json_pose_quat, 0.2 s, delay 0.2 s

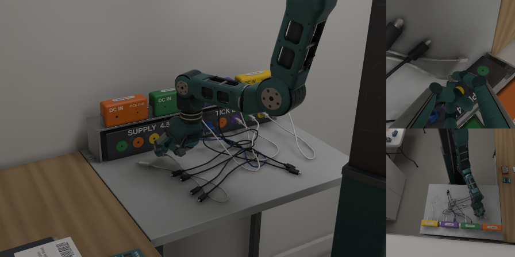R 494 20 860, 62 7 -78, 78 8 62, 21, tips 0 30 107, 11 7 153, -11 6 152. Base. Camera -411 1004 1563, 57 -70 -43, -77 -63 0
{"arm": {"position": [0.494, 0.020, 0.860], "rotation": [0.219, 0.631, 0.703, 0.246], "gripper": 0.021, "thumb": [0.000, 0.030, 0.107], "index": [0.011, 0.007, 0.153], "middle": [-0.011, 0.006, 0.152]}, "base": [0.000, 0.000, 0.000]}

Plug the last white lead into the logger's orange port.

{"arm": {"position": [0.428, -0.019, 0.910], "rotation": [0.253, 0.693, 0.633, 0.234], "gripper": 0.006, "thumb": [0.000, 0.030, 0.106], "index": [-0.004, -0.003, 0.143], "middle": [0.004, -0.002, 0.144]}}
